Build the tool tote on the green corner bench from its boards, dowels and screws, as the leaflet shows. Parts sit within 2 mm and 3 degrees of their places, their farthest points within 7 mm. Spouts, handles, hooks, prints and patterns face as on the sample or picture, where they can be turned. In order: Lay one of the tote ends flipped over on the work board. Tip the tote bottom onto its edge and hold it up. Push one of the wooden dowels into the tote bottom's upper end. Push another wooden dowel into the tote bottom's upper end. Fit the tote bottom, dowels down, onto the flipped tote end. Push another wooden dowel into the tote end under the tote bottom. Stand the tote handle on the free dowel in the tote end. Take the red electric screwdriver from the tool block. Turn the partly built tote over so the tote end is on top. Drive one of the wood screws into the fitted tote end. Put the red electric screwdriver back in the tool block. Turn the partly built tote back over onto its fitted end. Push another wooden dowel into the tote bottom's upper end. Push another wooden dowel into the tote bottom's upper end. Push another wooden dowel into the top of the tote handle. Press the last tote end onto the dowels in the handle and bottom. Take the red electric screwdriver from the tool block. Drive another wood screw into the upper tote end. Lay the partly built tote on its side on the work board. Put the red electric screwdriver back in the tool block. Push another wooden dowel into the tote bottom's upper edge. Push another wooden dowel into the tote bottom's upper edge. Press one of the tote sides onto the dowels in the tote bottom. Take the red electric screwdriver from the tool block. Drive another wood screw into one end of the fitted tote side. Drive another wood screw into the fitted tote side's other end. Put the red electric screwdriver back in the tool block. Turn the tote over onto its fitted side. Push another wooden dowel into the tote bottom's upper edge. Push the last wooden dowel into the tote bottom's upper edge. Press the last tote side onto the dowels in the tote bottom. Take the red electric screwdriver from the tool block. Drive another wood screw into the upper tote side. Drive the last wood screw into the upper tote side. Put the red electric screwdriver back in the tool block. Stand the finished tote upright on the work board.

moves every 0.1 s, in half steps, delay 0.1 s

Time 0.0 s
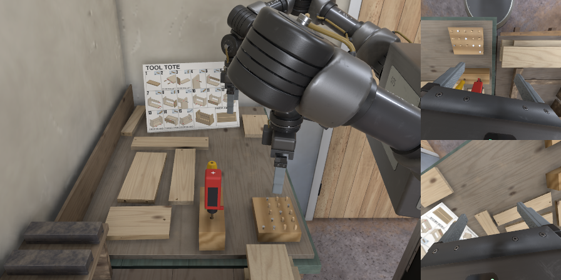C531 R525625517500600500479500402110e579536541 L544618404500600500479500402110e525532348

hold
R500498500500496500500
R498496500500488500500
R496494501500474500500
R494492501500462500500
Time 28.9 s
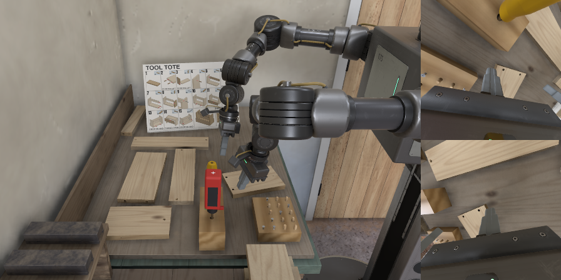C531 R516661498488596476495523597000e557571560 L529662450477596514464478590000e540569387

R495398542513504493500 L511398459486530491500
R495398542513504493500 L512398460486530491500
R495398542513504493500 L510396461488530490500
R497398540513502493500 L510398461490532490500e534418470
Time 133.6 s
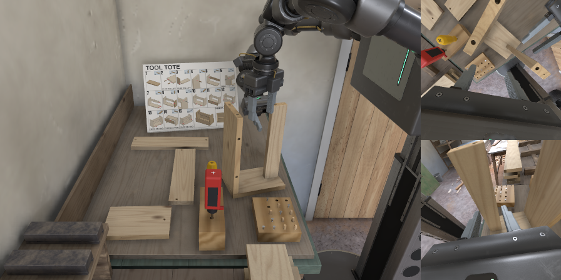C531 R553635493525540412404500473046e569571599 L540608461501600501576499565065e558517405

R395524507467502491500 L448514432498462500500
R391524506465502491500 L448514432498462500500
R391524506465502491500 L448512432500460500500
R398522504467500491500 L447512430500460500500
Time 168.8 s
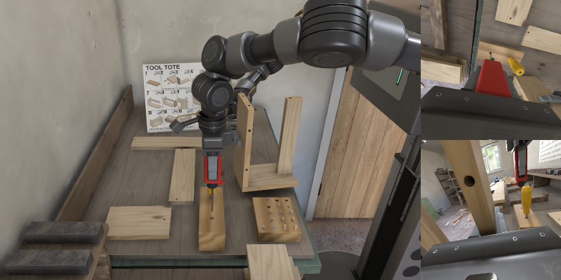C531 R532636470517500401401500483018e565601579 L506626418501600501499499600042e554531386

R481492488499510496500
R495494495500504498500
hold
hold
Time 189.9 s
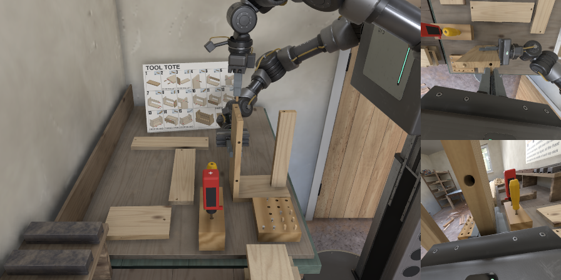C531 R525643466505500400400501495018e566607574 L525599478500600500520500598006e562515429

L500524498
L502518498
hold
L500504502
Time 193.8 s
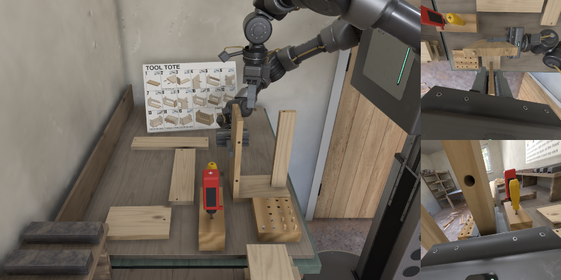C531 R525643466505500400400500495018e566607574 L535603470500600500520500598023e559515413

L558572446
L545586443
L537588445500502498500
L534590443
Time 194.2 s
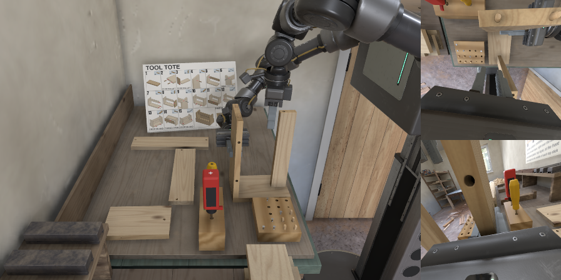C531 R525643466505500400400501495018e566607574 L549616458500600500520500598023e556521402

L535590445e485558462
L535590445
L535590445
L535590445
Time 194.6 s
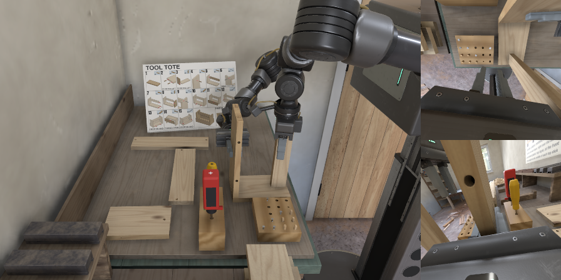C531 R525643466505500400400501495018e566607574 L556634446500600500521500598023e553534394

L533590445500502500500
L530590450
L526588459
L517574474e499560486
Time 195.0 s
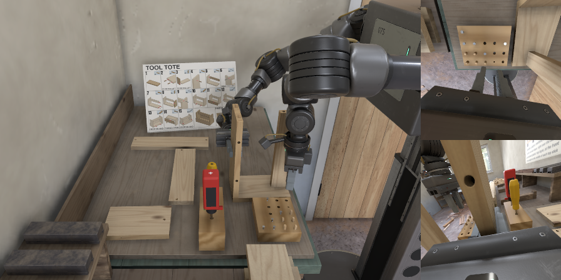C531 R525643466505500400400501495018e566607574 L563653435501600500522500598023e551550386

L508556488
L502530498
hold
hold
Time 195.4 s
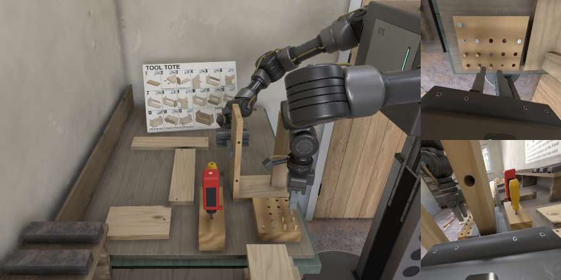C531 R525643466505500400400501495018e566607574 L565665432501600500522500598023e551559384

hold
hold
hold
L498498500
hold
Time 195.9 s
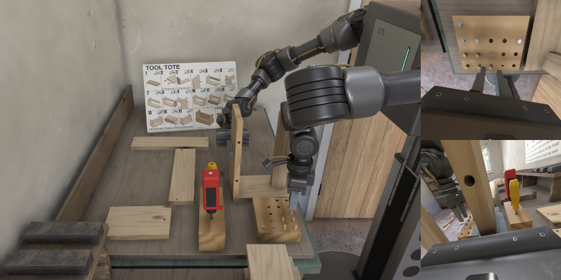C531 R525643466505500400400501495018e566607574 L565665432500600500522500598023e551560384

hold
hold
hold
L500516500
L500532500
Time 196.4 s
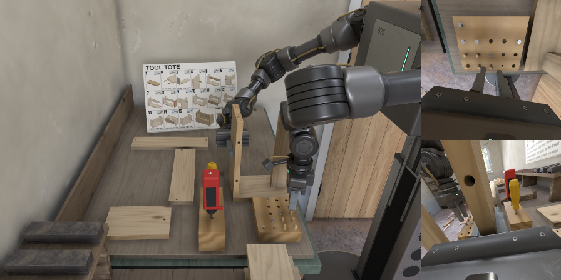C531 R525643466505500400400501495018e566607574 L565665432500600500522500598023e551559384

L502540500500498502500
L502536502
L502522500
L500508500
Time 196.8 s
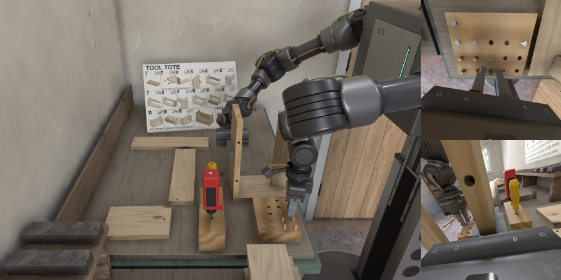C531 R525643466505500400400500495018e566607574 L565672432500600500521500598023e552566384

hold
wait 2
L500498500500500500477
hold
hold
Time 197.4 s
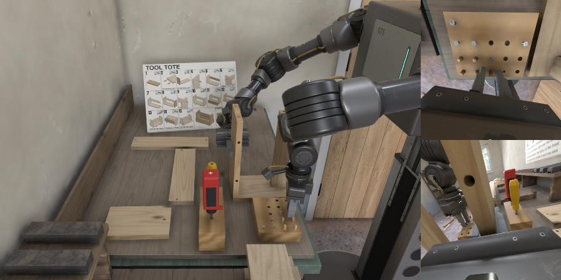C531 R525643466505500400400501495018e566607574 L565672432500600500521500598023e552566385

hold
hold
hold
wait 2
L502480500
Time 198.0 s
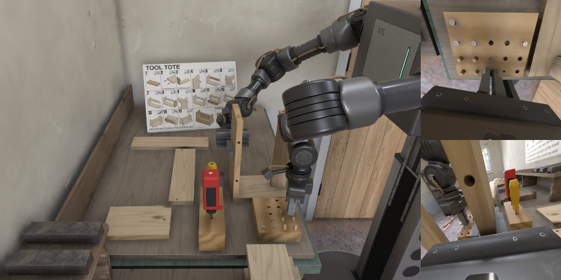C531 R525643466505500400400500495018e566607574 L565672432500600500521500598006e552566385

L500458500
L499436506
L499424515
L496410528e496416528
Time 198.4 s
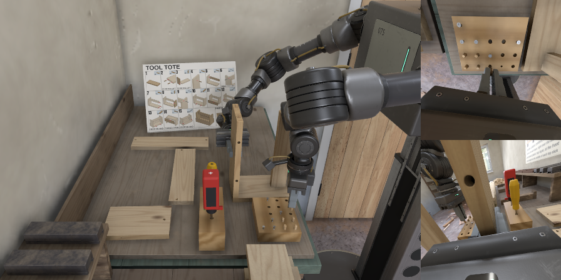C531 R525643466505500400400500495018e566607574 L565663433499600500521500598006e551560384

L494404538
L494400544
L494398546
L494398546
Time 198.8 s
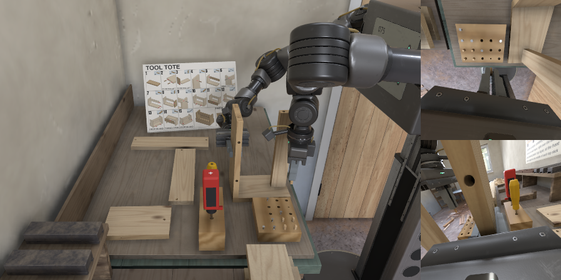C531 R525643466505500400400500495018e566607573 L564643441499600500521500598006e551543390

L492398547
L494398546
L494398544e528416526
L492398545e533418527
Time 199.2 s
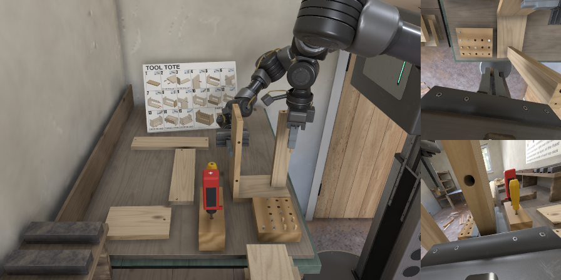C531 R525643466505500400400500495018e566607573 L563625449499600500521500598006e554526396

L494398544
L494398546
L493402549
L491424561
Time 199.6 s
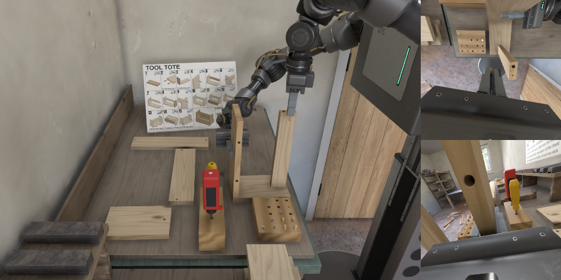C531 R525643466505500400400500495018e566607574 L561601459499600500521500598006e561511401

L489454568
L490492556
L494518530
L498522509
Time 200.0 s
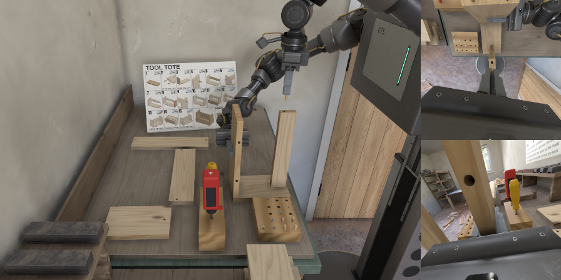C531 R525643466505500400400500495018e566607574 L560593470500600500521500598006e565505411

hold
hold
L502502500
hold
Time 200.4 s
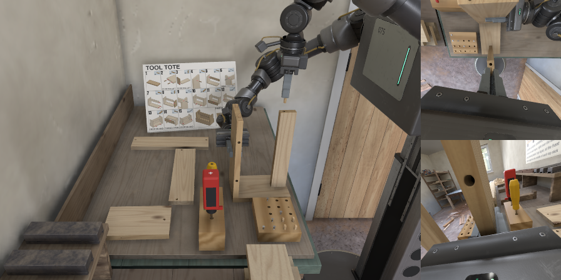C531 R525643466505500400400500495018e566607574 L559596471499600500521500598006e564507412

L500510500
L500524500500502498500
L500532500
L500532500e492514508
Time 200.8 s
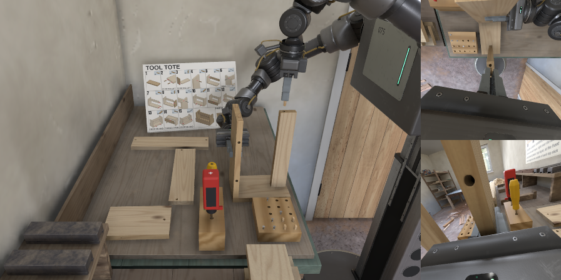C531 R525643466505500400400500495018e566607574 L559599472500600500522500598006e563508413

L502526500
L502522500
L502514500
L500508500
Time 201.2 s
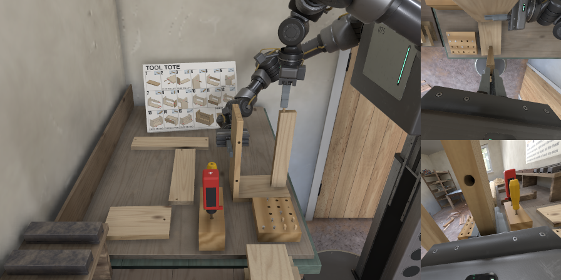C531 R525643466505500400400501495018e566607574 L559604472500600500522500598006e561511414

hold
hold
hold
L500502500500500500514
hold
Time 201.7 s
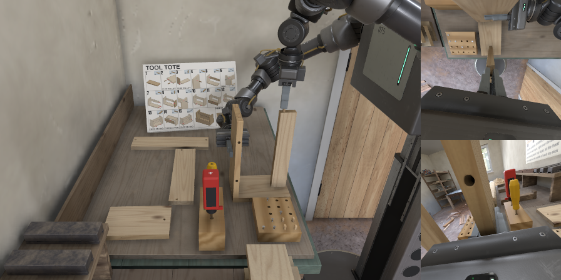C531 R525643466505500400400501495018e566607574 L559605472500600500522500598006e561512414

hold
hold
hold
hold
hold
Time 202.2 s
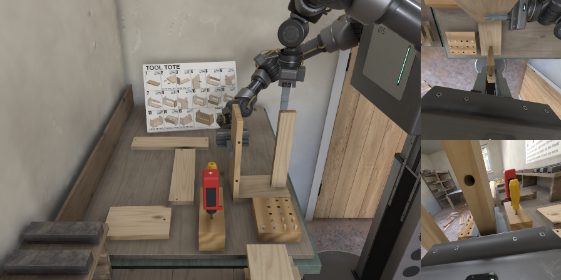C531 R525643466505500400400501495018e566607574 L559605472500600500522500598020e561512414

hold
L500500500
hold
L500488500
L500470500
L500468490
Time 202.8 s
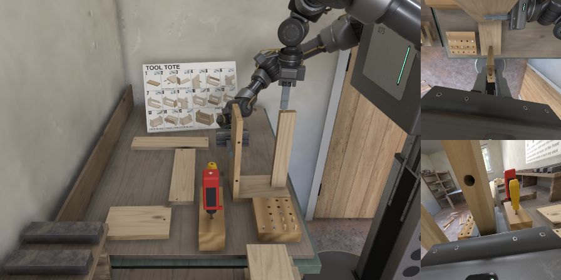C531 R525643466505500400400501495018e566607574 L559604472500600500522500598020e561511414

L499486476
L496508474
L496522484
L499530496
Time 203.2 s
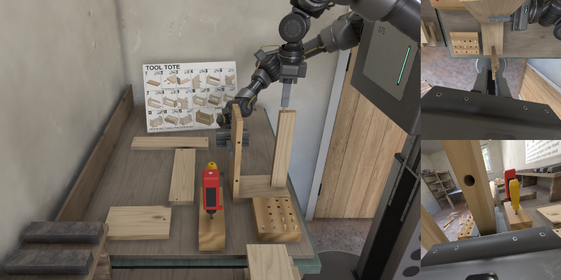C531 R525643466505500400400501495018e566607574 L559602468500600500522500598020e562509410

L502534500
L502540500
L502544498
L502544498
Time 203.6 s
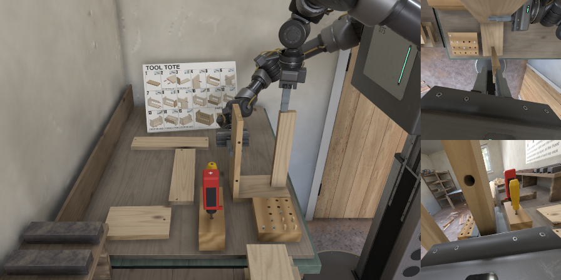C531 R525643466505500400400500495018e566607573 L559605468500600501522499598020e560512410

hold
L501526496
L499512496
L500506498
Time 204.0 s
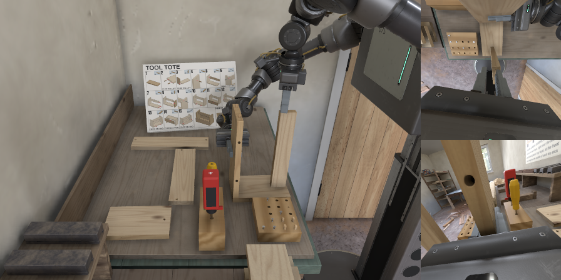C531 R525643466505500400400500495018e566607573 L559606468500600502522498598020e560513409

hold
hold
hold
hold
R500502500500500500528
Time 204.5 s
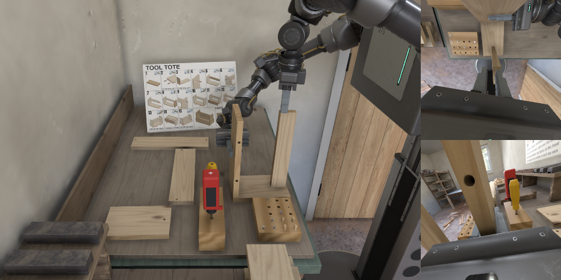C531 R525643466505500400400500495018e566607574 L559606468500600501522499598020e560513410

hold
hold
hold
hold
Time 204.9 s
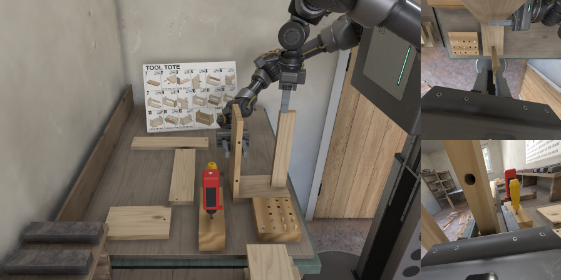C531 R526643466505500400400500495046e566607574 L559606468500600500522500598020e560513410

hold
L500506498
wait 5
R498502500
hold
hold
R498500502 L500502500
R497500513 L500490500
R496500530 L500476500
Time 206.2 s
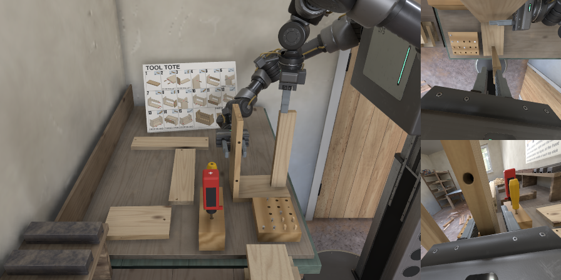C531 R525644466505500400400500495046e566607573 L559605468500600500522500598020e560513410

R497500550 L500478500
R498498566
R498500574 L500498500
R496500573
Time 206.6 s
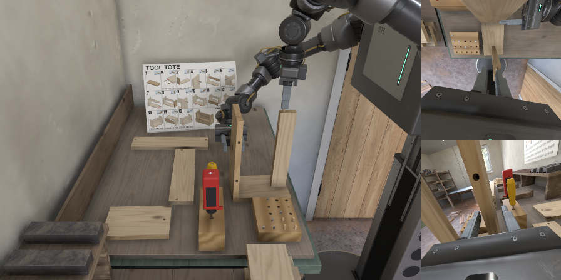C531 R525644477505500400400500495046e568605579 L559602468500600500522500598020e561511410

R497500558
R497500542 L500500500
R499500523
hold
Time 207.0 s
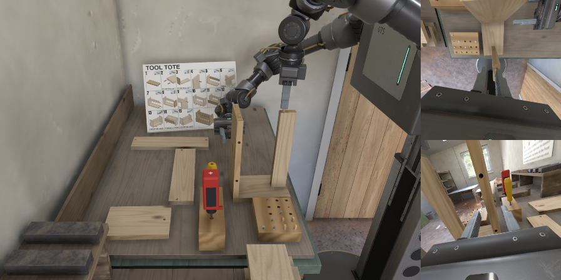C531 R524644488505500400400500495046e571603586 L559602468500600500522500598020e561511410

hold
hold
R500488498505504497460 L500500500500500500480
R500474498510508492460
R498454500519512483460
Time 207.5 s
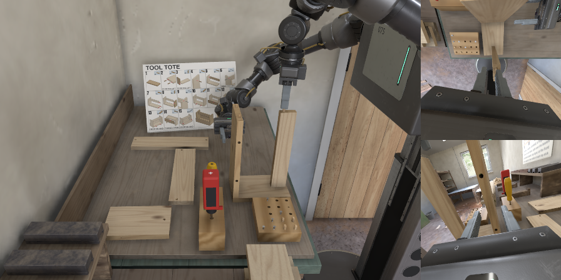C531 R524643488504501400400501496046e572602587 L559602468500600500522500598020e561511410

R496440501525516476500 L500500498
R494428501529520473468 L482500486503498503500
R496424501531522473500 L461502472504498507500
R496422501530522471500 L432504454507496511500e500502445
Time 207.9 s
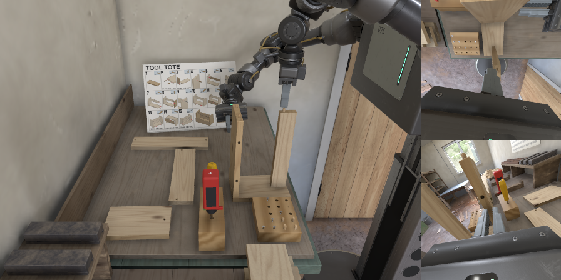C531 R523632488495517402402516508003e573591596 L558602467500600500522500598000e561511409

R496422501530524471500 L411506440509496514500e500506428
R497424503529526473500 L399504433512494518500e500512418
R494424501527528475500 L398504431512494518500e500518418
R489434496527530475500 L398504431512494518500e503520421
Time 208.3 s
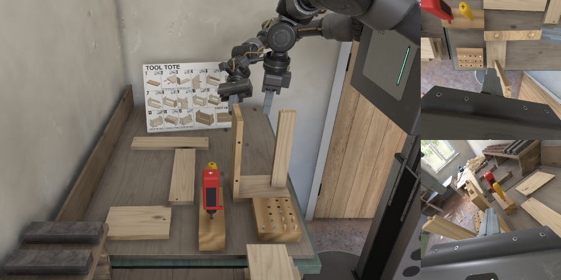C531 R522616489484538409410531529000e572576601 L541603457491599506519495598000e561512396

R479446488527532475500 L399504433512494518500
R468462476525534476500 L399504433513494520500
R458476466524534478500e440434432 L399504433512494518500
R447490457524536478500 L399504433512494518500
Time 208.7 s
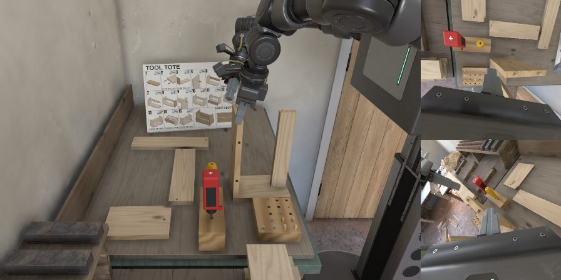C531 R518605487473558423425538554000e565563596 L520604443478597514516489598000e561517380

R440498450522538481500 L399504433510492518500
R439504446523538483500 L401504432510492518500
R437506447523540485500 L404502436512494518500
R437504449521540485500 L420502446509496514500e504524472
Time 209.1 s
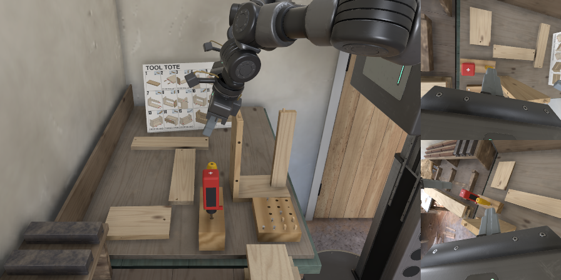C531 R508604479466571438444537574000e552552577 L502605431468593520513484598000e562524370

R439504448522542487500 L442502460507496513500
R442504450520542489500 L469500480
R447502455519538492500
R460502466515530493500
